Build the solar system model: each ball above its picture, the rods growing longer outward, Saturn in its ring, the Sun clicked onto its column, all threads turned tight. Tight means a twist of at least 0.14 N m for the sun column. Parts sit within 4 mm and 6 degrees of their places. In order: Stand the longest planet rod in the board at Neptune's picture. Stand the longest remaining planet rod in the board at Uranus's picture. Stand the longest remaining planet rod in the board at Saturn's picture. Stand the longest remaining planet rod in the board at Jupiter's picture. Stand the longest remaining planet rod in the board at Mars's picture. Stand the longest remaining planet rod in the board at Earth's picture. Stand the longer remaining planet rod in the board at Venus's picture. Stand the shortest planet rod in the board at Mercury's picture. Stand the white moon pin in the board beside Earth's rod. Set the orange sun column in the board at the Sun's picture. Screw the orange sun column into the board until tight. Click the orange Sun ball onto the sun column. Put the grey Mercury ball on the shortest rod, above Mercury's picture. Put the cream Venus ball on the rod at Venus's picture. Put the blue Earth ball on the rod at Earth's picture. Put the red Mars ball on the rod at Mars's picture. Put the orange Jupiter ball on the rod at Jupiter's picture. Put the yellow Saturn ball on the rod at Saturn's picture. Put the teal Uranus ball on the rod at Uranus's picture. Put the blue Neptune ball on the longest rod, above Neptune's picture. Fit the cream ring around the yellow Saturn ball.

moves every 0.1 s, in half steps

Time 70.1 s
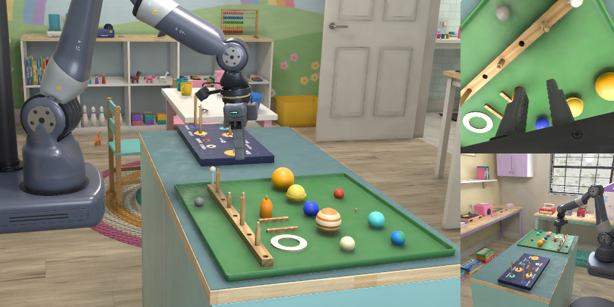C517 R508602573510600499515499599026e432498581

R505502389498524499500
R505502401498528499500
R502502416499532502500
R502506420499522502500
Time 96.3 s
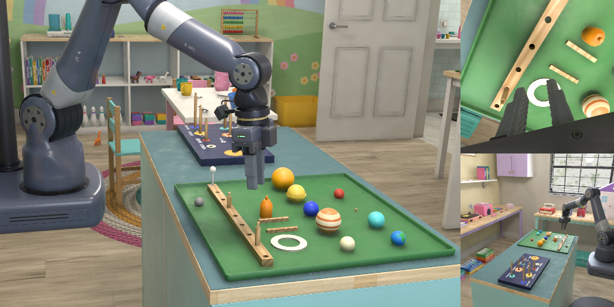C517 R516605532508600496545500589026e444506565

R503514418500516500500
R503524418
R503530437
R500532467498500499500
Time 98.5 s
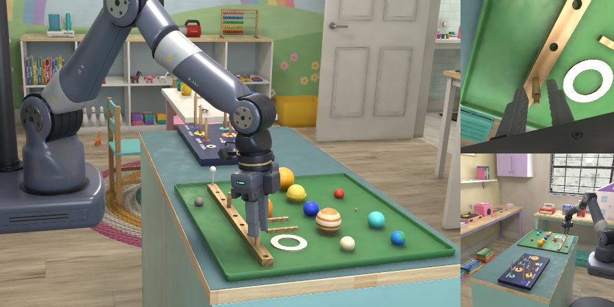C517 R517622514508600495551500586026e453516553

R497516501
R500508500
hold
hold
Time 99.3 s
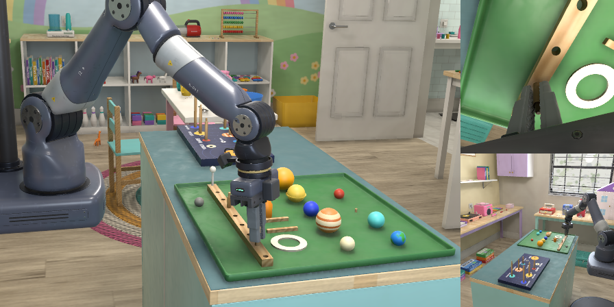C517 R517625514508600495551500586009e453517552

hold
hold
R500500500
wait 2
R500490500
R500478500
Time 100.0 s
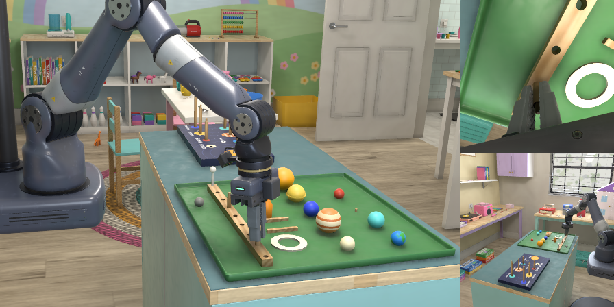C517 R517624514508600495551500586009e453517552

R499464502
R498456503
R495450523
R491450544
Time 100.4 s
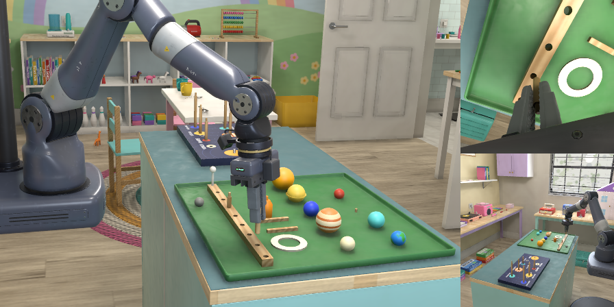C517 R516614517508600495551500586009e450513555

R486462572500498500500
R484478587500494500500
R484488583500482500500
R485494571502470501500
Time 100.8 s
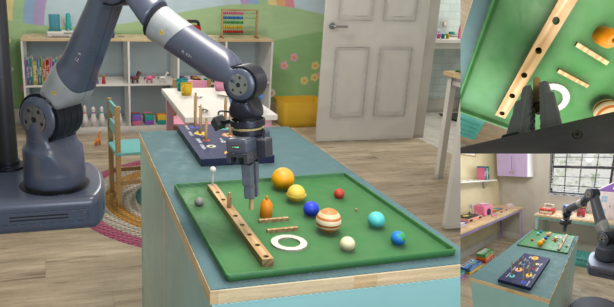C517 R514610533509600495546500589009e444506564

R485498578502466501500
R484500594500468500500
R481502602500472500500
R481502607500474500500
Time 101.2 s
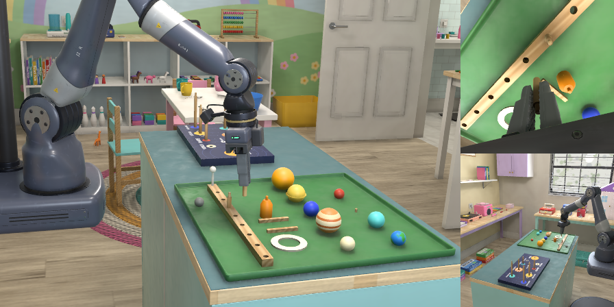C517 R510610555509600498521501598009e440502573

R479502606502476501500
R480502608502476501500
R480504608502474501500
R479502606501474498500
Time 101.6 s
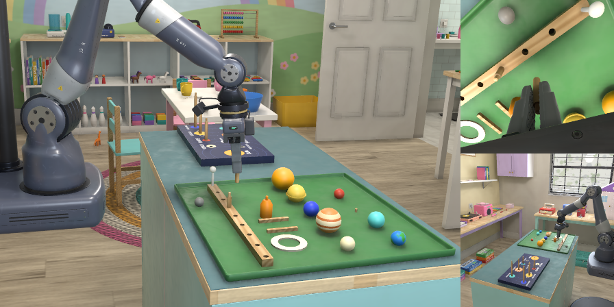C517 R506611579509600499502501600009e436499582

R479504606503476499500
R481502607502476501500
R481502607502474501500
R481502607500474500500
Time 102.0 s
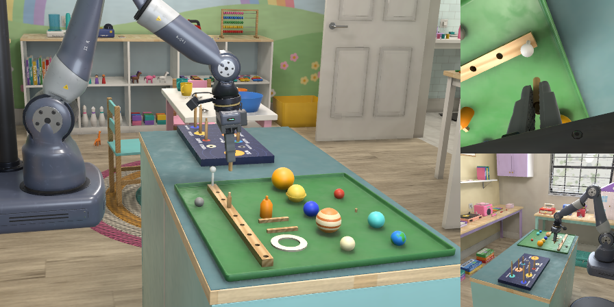C517 R502612602509600501483500599009e434498590

R480504608500476500500
R479504606502476501500
R478504607503474499500
R479502606503474499500
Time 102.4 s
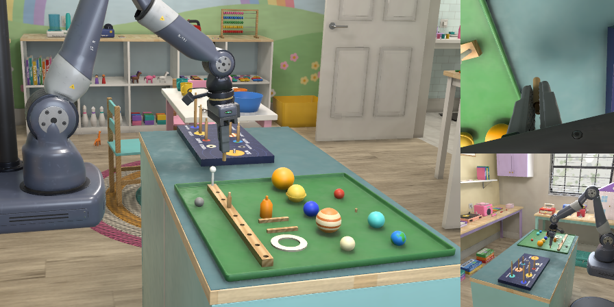C517 R498613625509600503465500594009e434499598

R481502607502476501500
R482504605502476501500
R479504606500476500500
R477502605500474500500
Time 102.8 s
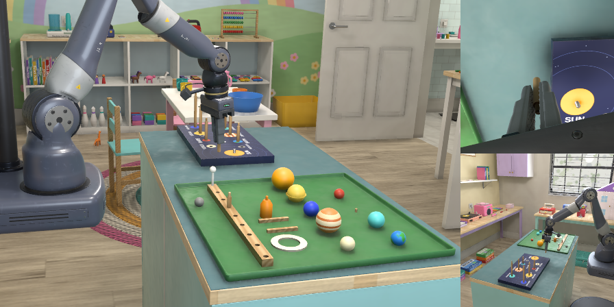C517 R494614649508600504448501585009e435502608

R480502604503474499500
R481502600503472499500
R482502583502470501500
R484504568500468500500
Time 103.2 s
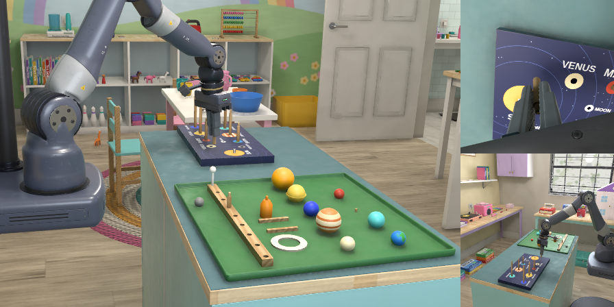C517 R491614669506600506431500572009e436506619

R487508568500480500500
R488512571
R488516554
R492516531
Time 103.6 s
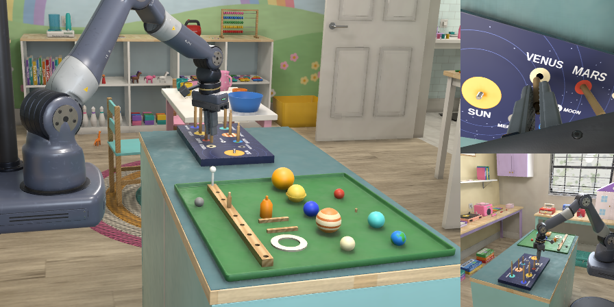C517 R488618682506600506427500568009e437511627

R498510511503500499500
hold
R499498497
hold
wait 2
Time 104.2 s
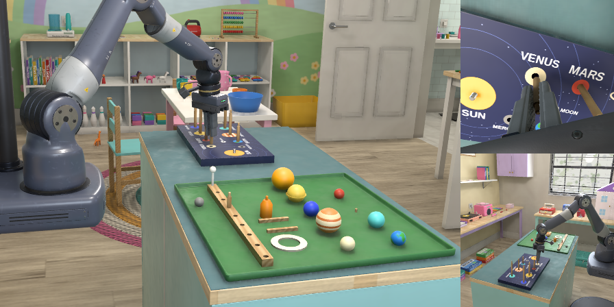C517 R488619683506600507426500568009e438512628

R499498494
hold
hold
hold
R499500497
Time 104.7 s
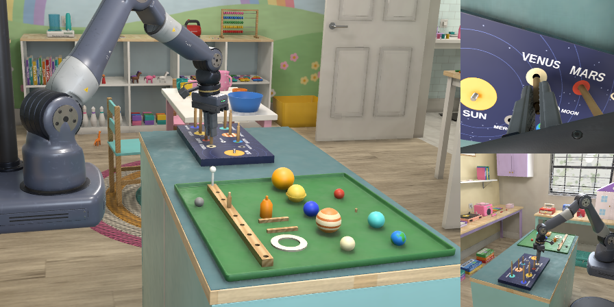C517 R488619683506600507426500568009e438512628

R499504497
R499508497
R499508497
R499508497
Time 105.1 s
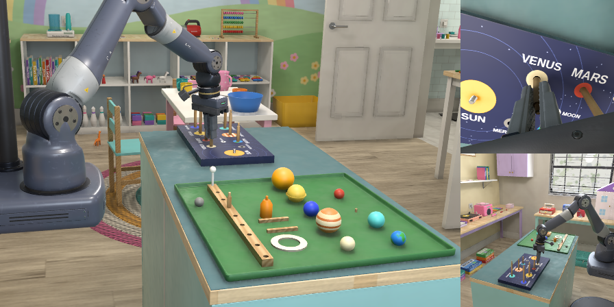C517 R488621683506600507426500568009e438513628

R499508497
R499508497
R499508497
R499508497
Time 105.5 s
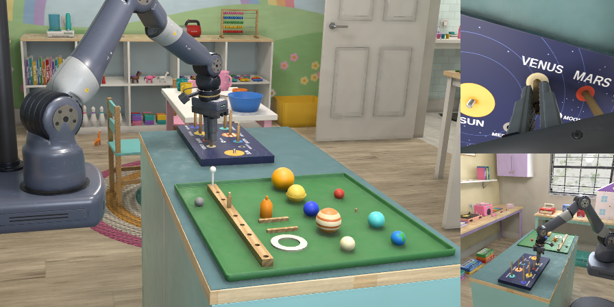C517 R488623683506600507426500568009e439513629

R498506499
R498506499
R499506497
R499504497
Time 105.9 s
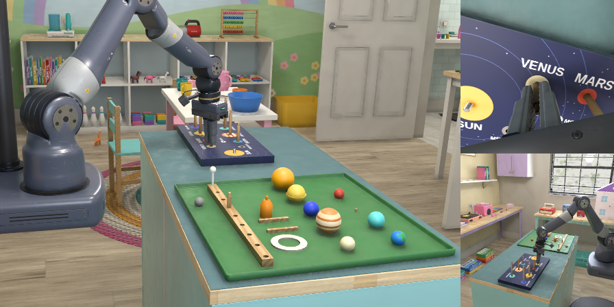C517 R488624683506600507426500568009e439514630

hold
hold
R499500497500500500514
hold
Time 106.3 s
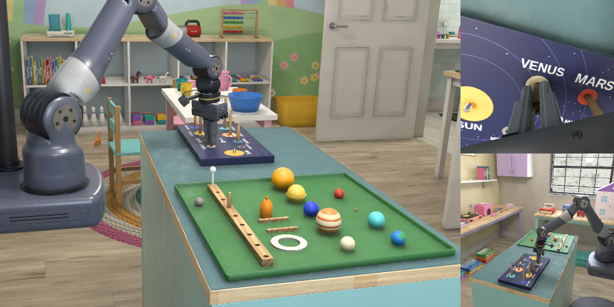C517 R488625683506600507426500568014e439514630

hold
hold
R498492499
R498482499
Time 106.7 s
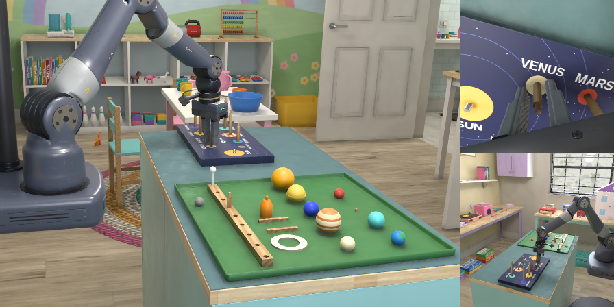C517 R488624683506600506426500568023e439514630

R499470497
R499460497
R500452488
R502442471
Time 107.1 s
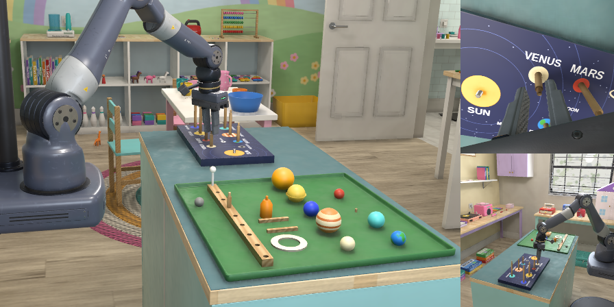C517 R488616682506600507426500568023e437511627

R507444442
R511458417
R511474409500508500500
R510486418500524500500
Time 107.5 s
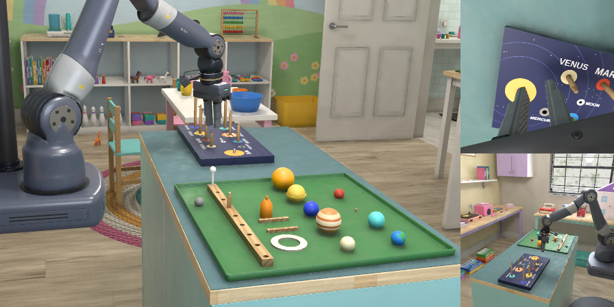C517 R490607664506600507430500571023e433503616

R510494423500534500500
R511498417500536500500
R513500406500534500500
R513504396500532500500
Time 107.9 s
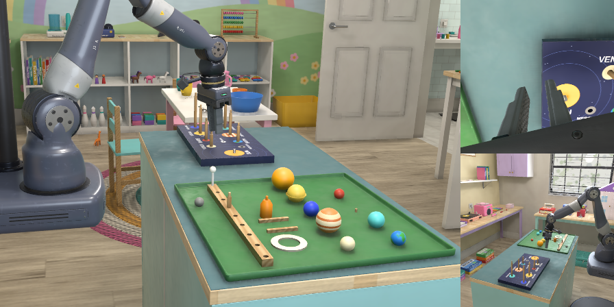C517 R493607646508600505451499587023e431500607

R513506392498530499500
R513506392497528501500
R514506390500526500500
R513506392500526500500
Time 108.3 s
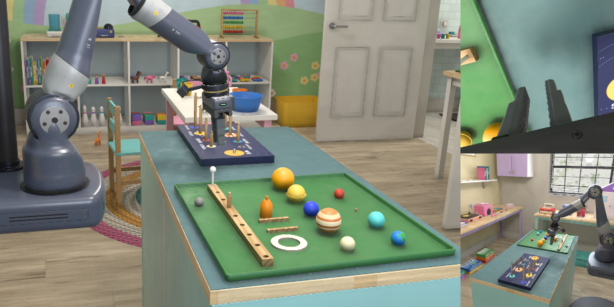C517 R495609622509600504470499595023e429497598

R514504390498526499503
R516506391498526499500
R514506390500526500500
R513506392499528502500
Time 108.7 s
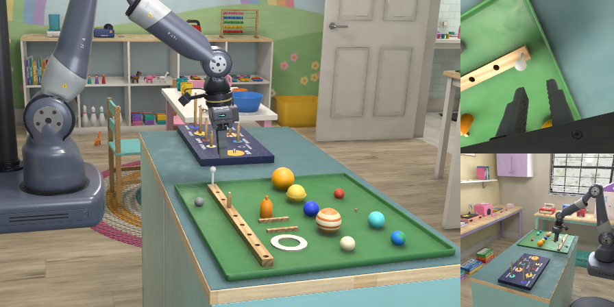C517 R498610599509600502489499599026e429496590

R513506392497528501500
R515506393498528499500
R514506402498530499500
R510506418498534499500
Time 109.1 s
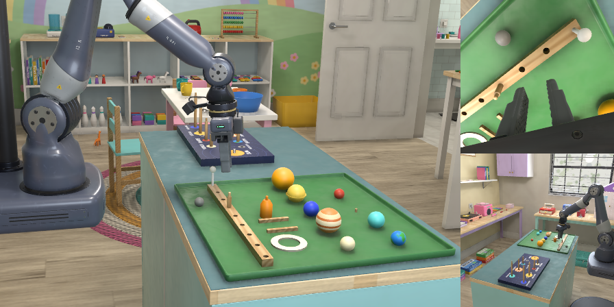C517 R501611577509600499512500599026e432497583

R508508429498528499500
R508512429500514500500
R508516436
R505520456
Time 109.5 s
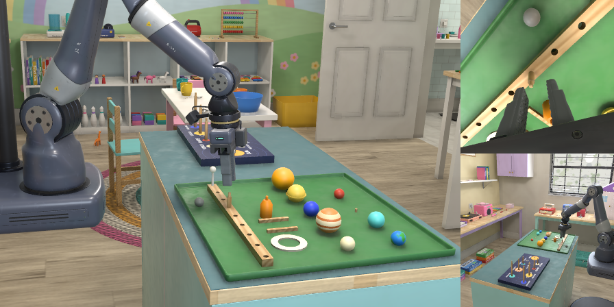C517 R502614563509600499522499598026e435499577

R501516479
hold
hold
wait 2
R500500500
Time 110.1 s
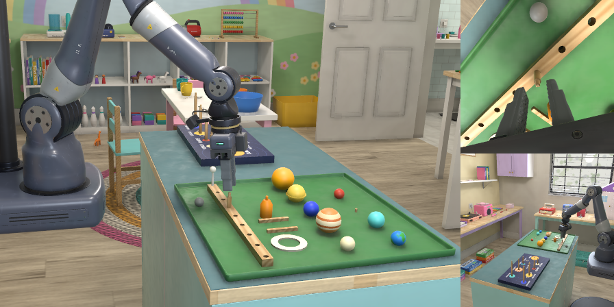C517 R502616562509600498521500598026e437500576

R499500502
R499500502
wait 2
R500520500
R500540500
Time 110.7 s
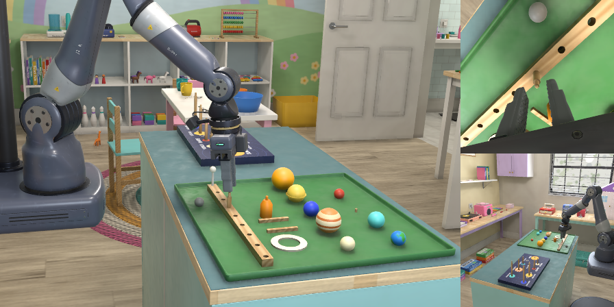C517 R502618562509600498521500598026e438500576

R500546500
R500538500
R500524500
R500512500
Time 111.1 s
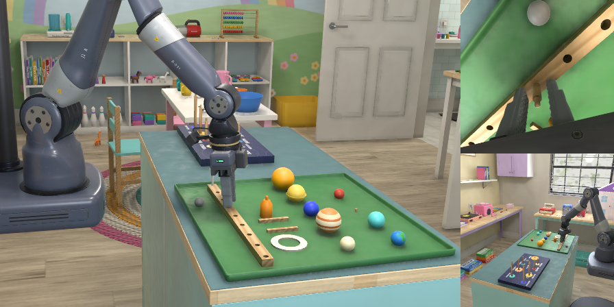C517 R503626562509600498521500598026e444504575

hold
hold
R498498499500500500474
hold
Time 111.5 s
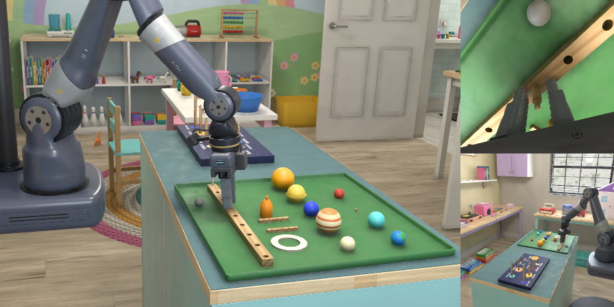C517 R502627562509600498521500598024e444504575

hold
hold
hold
hold
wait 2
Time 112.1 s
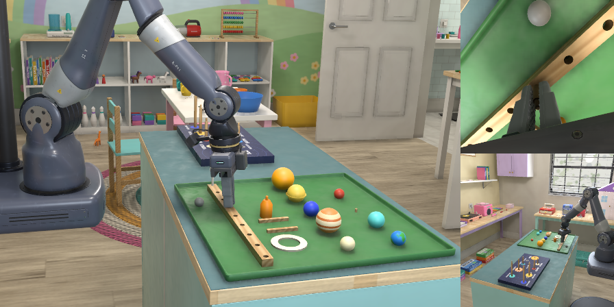C517 R502627562509600498521500598009e444504575

R499490502
R499478502
R498466499
R499458502
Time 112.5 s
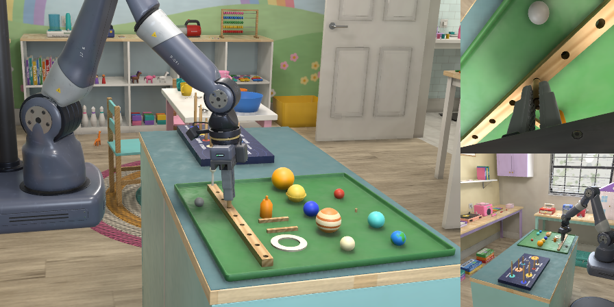C517 R502621562509600498521500598009e441502575

R501460520
R502466542
R503478562500496500500
R503486576500488500500
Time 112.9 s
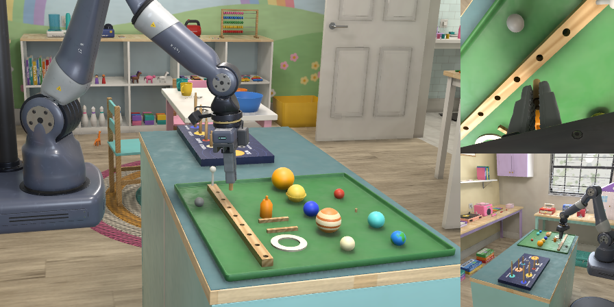C517 R503615572509600498519500598009e437499580

R503494583500478500500
R504498586500470500500
R507500593500472500500
R506500601502474501500
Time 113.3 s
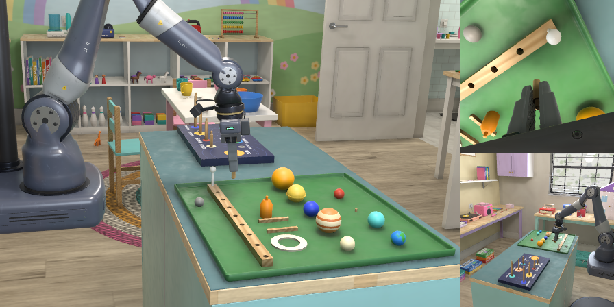C517 R505615592509600499499501600009e437499587

R505500606503476499500
R505502606503476499500
R505502606500476500500
R507500607500478500500
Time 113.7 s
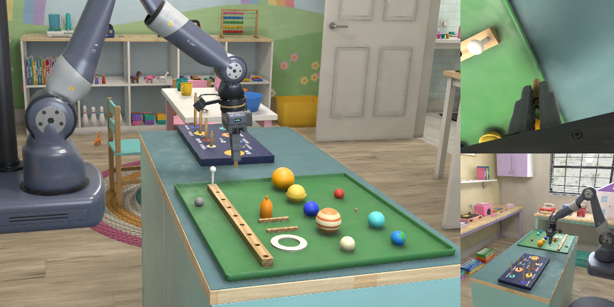C517 R507615615509600501481501598009e439501596

R506500604503478499500
R505502603502476501500
R505502603500476500500
R505502606501476498500
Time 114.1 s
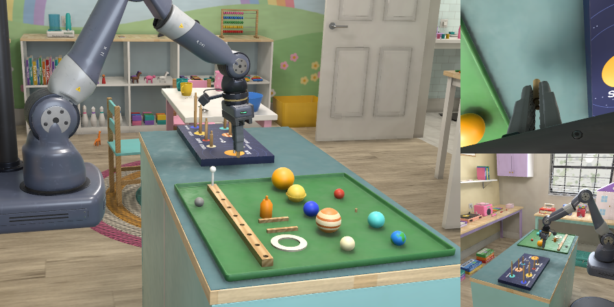C517 R508616638508600502464501593009e443505606

R506500604503478499500
R506500604502478501500
R505500606500476500500
R504500600500474500500
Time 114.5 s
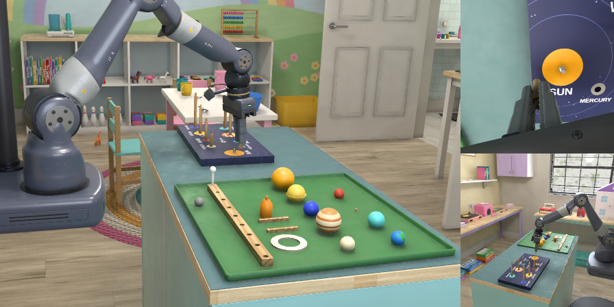C517 R510616661508600504448501586009e446512617

R503502588502470501500
R503504576503470499500
R504506572501480498500
R503508569
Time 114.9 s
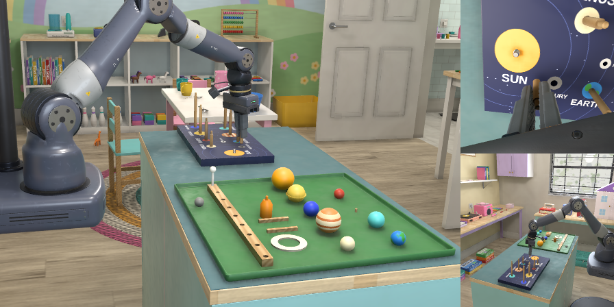C517 R511617679507600505434500575009e449519626

R502514552
R502516530
R501510510
hold
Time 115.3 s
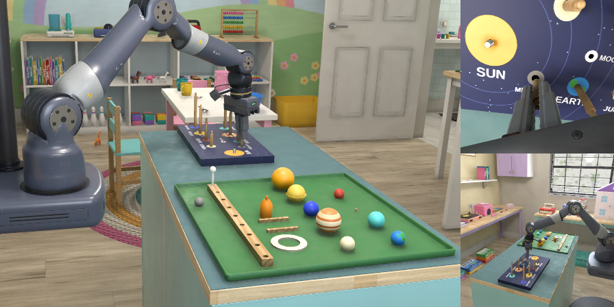C517 R512620685507600505434500575009e451524631

hold
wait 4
R499496494
hold
hold
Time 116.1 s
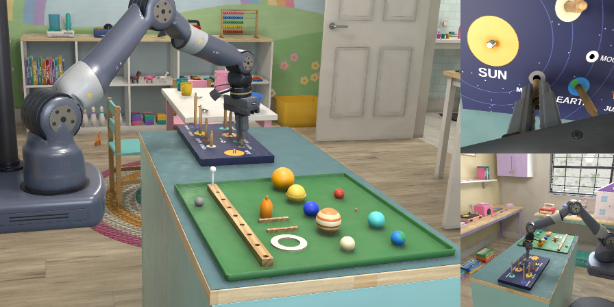C517 R512620684507600506434500575009e451524631

hold
R498502499
R498506499
R498508499
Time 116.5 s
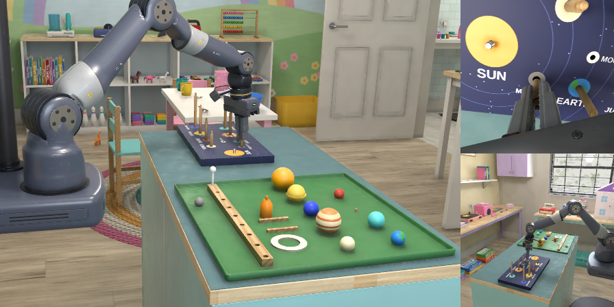C517 R512621684507600505434500575009e451524631

R499508497
R498506496
R498506496
R498508499
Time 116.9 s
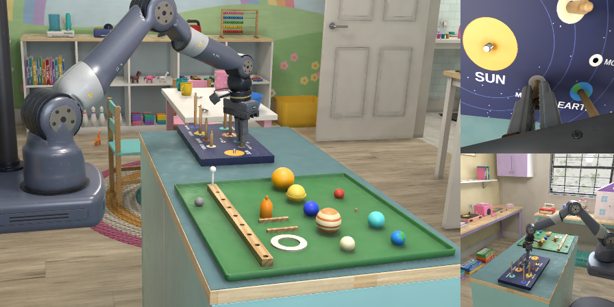C517 R512623684507600506434500575009e451525632

R498508499
R499506497
R499506497
R499506497
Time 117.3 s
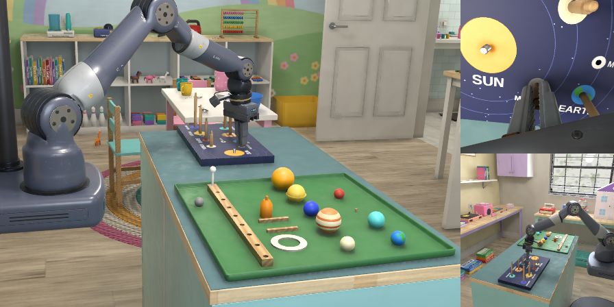C517 R512625684507600506434500575009e452526632

R498506499
R498504499
hold
hold
R499500497502500501515
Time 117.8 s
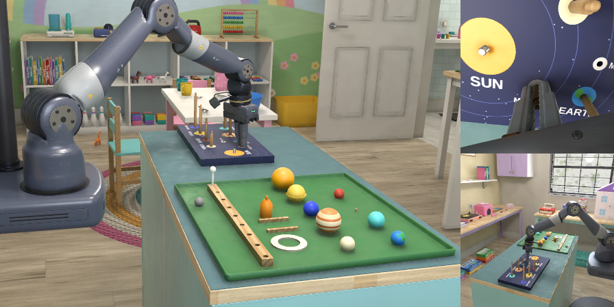C517 R512626684507600505434500575009e452526632

hold
hold
hold
R498492499
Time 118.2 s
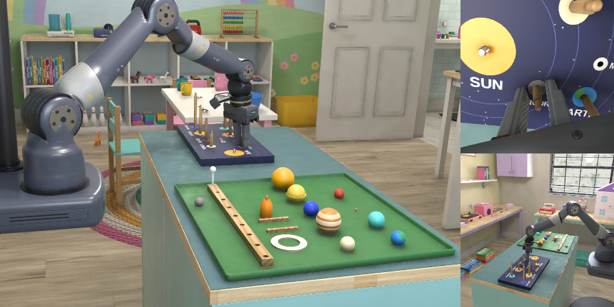C517 R512626684506600506434499575024e452526632

R499482497
R499470497
R499460497
R496456488
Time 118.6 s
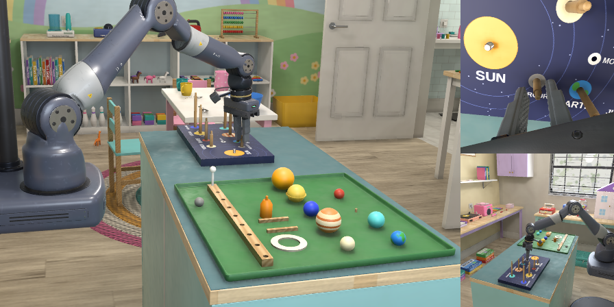C517 R512621684506600506434499575024e451524631

R492460471
R488466449500504500500
R484476430500508500500
R482484417500516500503
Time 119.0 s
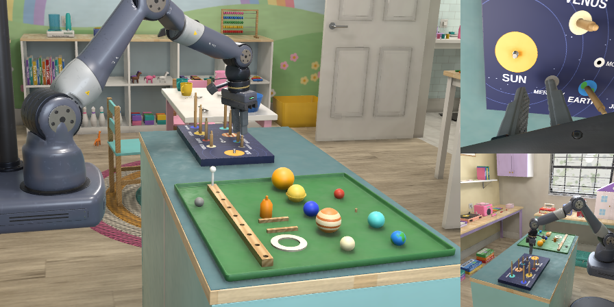C517 R509614674507600506436500577024e447516624

R482488407500524500500
R479490400500526500500
R477492399500522500500
R477494399498520499500
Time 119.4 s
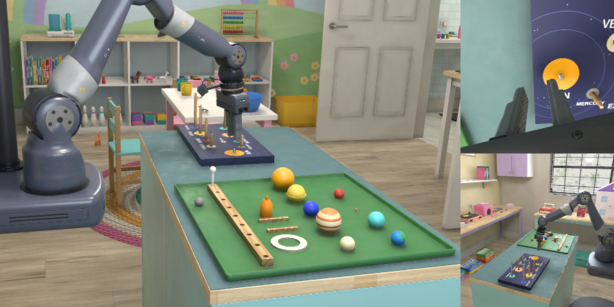C517 R505612654508600505451499587027e441507613

R477494399498518499500
R478492398500518500500
R478492398499520502503
R479494400499520502500
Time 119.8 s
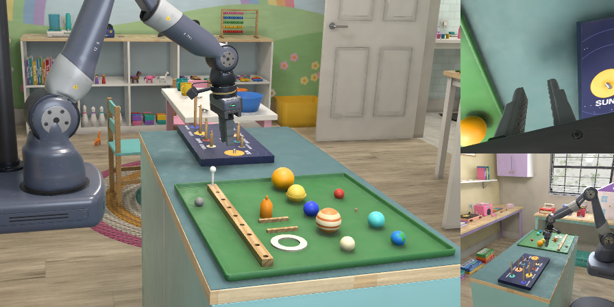C517 R500611635509600504462499593028e435500602

R478494398500520500500
R479496400500522500500
R479496408498526499500
R482500414498524499500
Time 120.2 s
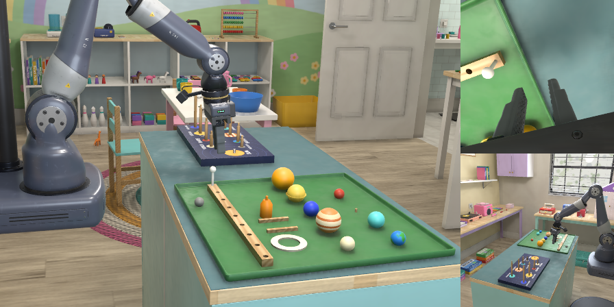C517 R495610611509600502481499598030e428496593

R484504423499514502503
R486508436
R490514460
R494514480498500499500
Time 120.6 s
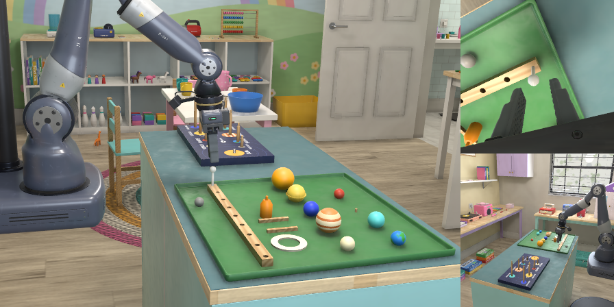C517 R492612598509600502487499599033e426495589

hold
hold
hold
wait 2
R502500501
